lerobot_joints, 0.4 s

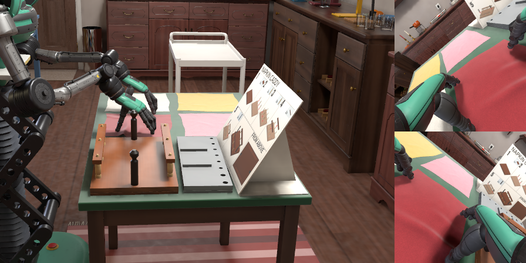R joints 22 12 -61 94 -10 -76 68, 396 39 784, 0 3 -100, 100 -7 0, 96, tips 15 -12 123, 21 103 125, 4 106 125, -12 106 122, -27 103 103. L joints -7 28 -10 108 18 -56 16, 410 240 783, 0 -5 -100, -100 6 0, 96, tips 15 13 123, 21 -105 124, 4 -106 125, -13 -106 122, -28 -104 102. Torso joints 324. Base. Camera 385 -1682 1406, 12 93 -34, 99 -12 3
{"right_j1.pos": 22.2, "right_j2.pos": 11.8, "right_j3.pos": -60.7, "right_j4.pos": 94.0, "right_j5.pos": -9.6, "right_j6.pos": -76.5, "right_j7.pos": 67.6, "right_grip.pos": 100, "right_thumb_x.pos": 15.0, "right_thumb_y.pos": -12.3, "right_thumb_z.pos": 123.0, "right_index_x.pos": 21.5, "right_index_y.pos": 103.4, "right_index_z.pos": 125.0, "right_middle_x.pos": 4.1, "right_middle_y.pos": 106.0, "right_middle_z.pos": 125.0, "right_ring_x.pos": -12.4, "right_ring_y.pos": 106.5, "right_ring_z.pos": 121.8, "right_little_x.pos": -27.5, "right_little_y.pos": 102.6, "right_little_z.pos": 103.2, "left_j1.pos": -7.3, "left_j2.pos": 27.7, "left_j3.pos": -9.8, "left_j4.pos": 108.0, "left_j5.pos": 18.2, "left_j6.pos": -56.2, "left_j7.pos": 16.0, "left_grip.pos": 100, "left_thumb_x.pos": 14.7, "left_thumb_y.pos": 12.6, "left_thumb_z.pos": 122.8, "left_index_x.pos": 21.1, "left_index_y.pos": -105.4, "left_index_z.pos": 124.3, "left_middle_x.pos": 3.9, "left_middle_y.pos": -106.3, "left_middle_z.pos": 125.3, "left_ring_x.pos": -12.8, "left_ring_y.pos": -106.2, "left_ring_z.pos": 122.0, "left_little_x.pos": -28.0, "left_little_y.pos": -104.0, "left_little_z.pos": 102.5, "t1.pos": 324.0, "forward.pos": 0.0, "left.pos": 0.0, "turn_left.pos": 0.0}

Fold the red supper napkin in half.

{"right_j1.pos": 22.0, "right_j2.pos": 11.9, "right_j3.pos": -60.7, "right_j4.pos": 93.8, "right_j5.pos": -10.0, "right_j6.pos": -75.6, "right_j7.pos": 68.1, "right_grip.pos": 100, "right_thumb_x.pos": 15.1, "right_thumb_y.pos": -12.3, "right_thumb_z.pos": 123.2, "right_index_x.pos": 21.9, "right_index_y.pos": 105.8, "right_index_z.pos": 123.6, "right_middle_x.pos": 4.4, "right_middle_y.pos": 105.9, "right_middle_z.pos": 125.1, "right_ring_x.pos": -12.0, "right_ring_y.pos": 106.2, "right_ring_z.pos": 121.6, "right_little_x.pos": -27.7, "right_little_y.pos": 104.5, "right_little_z.pos": 102.9, "left_j1.pos": -7.4, "left_j2.pos": 27.6, "left_j3.pos": -9.9, "left_j4.pos": 107.6, "left_j5.pos": 18.1, "left_j6.pos": -55.7, "left_j7.pos": 15.9, "left_grip.pos": 100, "left_thumb_x.pos": 14.8, "left_thumb_y.pos": 12.5, "left_thumb_z.pos": 122.9, "left_index_x.pos": 21.0, "left_index_y.pos": -105.6, "left_index_z.pos": 124.3, "left_middle_x.pos": 4.0, "left_middle_y.pos": -106.4, "left_middle_z.pos": 125.2, "left_ring_x.pos": -13.4, "left_ring_y.pos": -106.6, "left_ring_z.pos": 121.7, "left_little_x.pos": -27.7, "left_little_y.pos": -104.7, "left_little_z.pos": 102.0, "t1.pos": 324.0, "forward.pos": 0.0, "left.pos": -0.1, "turn_left.pos": 0.0}
